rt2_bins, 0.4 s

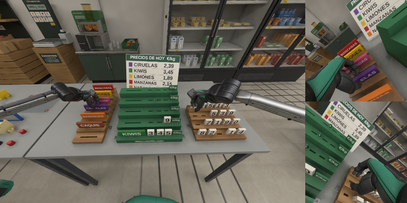R 521 -166 159, 7 2 -100, 99 10 7, 22, tips 15 28 125, 23 65 126, 6 65 125, -10 40 65, -22 40 58. L 538 411 104, 7 1 -100, -99 -14 -7, 22, tips 15 -29 124, 24 -66 125, 6 -65 125, -10 -40 66, -21 -39 60. Base. Head 6 38. Camera 116 9 543, 74 8 -67, 11 -99 -1

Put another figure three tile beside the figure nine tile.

0 147 62 121 129 128 128 198 128 128 128 128 128 128 128 128 128 128 128 128 128 127 129 128 128 128 128 128 128 196 128 128 128 128 128 128 128 128 128 128 128 128 128 128 128 128 128 128 128 128
